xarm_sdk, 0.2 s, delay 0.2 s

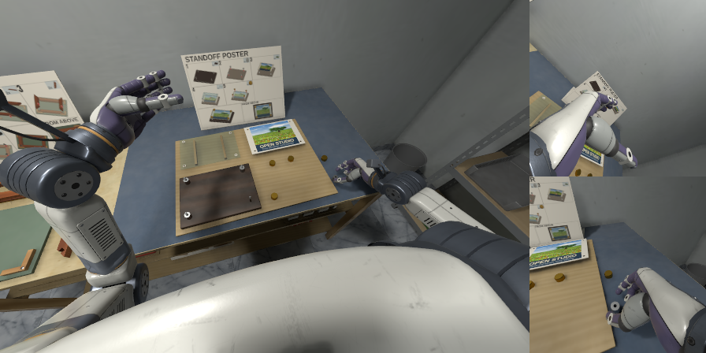R 412 -383 36, 35 51 -79, 83 -56 0, 22, tips 15 21 125, 15 73 126, 6 44 74, -10 40 66, -21 39 59. L 485 75 398, 32 -95 7, -94 -31 10, 96, tips 15 12 123, 21 -106 124, 4 -106 125, -13 -107 122, -28 -104 102. Base. Head -15 56. Camera 119 -18 584, 54 -14 -83, -26 -97 0
right.set_servo_cartesian([412.0, -383.1, 35.9, -180.0, -38.2, 56.0])
right.set_gripper_position(198)
right.move_thumb(15.4, 20.9, 124.5)
right.move_index(14.9, 73.1, 125.5)
right.move_middle(6.3, 43.6, 73.8)
right.move_ring(-9.9, 40.3, 65.6)
right.move_little(-21.5, 39.1, 59.5)
left.set_servo_cartesian([484.7, 75.4, 398.3, 57.5, -82.9, 50.9])
left.set_gripper_position(850)
left.move_thumb(15.0, 12.0, 123.1)
left.move_index(21.1, -105.6, 124.2)
left.move_middle(4.0, -106.2, 125.3)
left.move_ring(-12.6, -106.9, 121.5)
left.move_little(-28.1, -104.4, 102.2)
base.move(0.0, 0.0, 0.0)
head.move(-15.0, 56.1)

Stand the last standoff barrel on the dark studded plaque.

right.set_servo_cartesian([409.9, -383.6, 19.6, -180.0, -38.2, 55.9])
right.set_gripper_position(92)
right.move_thumb(15.4, 28.5, 124.5)
right.move_index(15.0, 63.3, 125.6)
right.move_middle(6.3, 44.1, 73.7)
right.move_ring(-9.9, 40.3, 65.2)
right.move_little(-21.0, 39.0, 59.1)
left.set_servo_cartesian([484.8, 75.3, 398.4, 57.6, -82.9, 50.9])
base.move(0.0, 0.2, 0.0)
